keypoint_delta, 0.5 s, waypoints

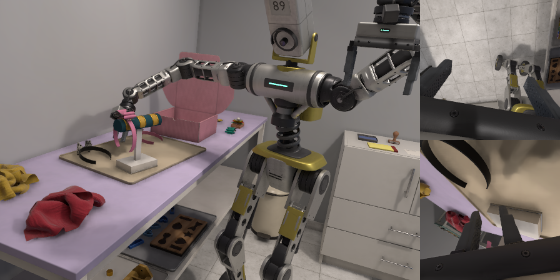R -334 413 1298, -4 71 -70, 65 55 52, 28. L 356 57 701, 0 100 0, -74 0 67, 110. Base. Camera 498, 3 29 96, 100 -9 0

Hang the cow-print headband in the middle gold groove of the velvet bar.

R462515462515533528546490501 B500500500
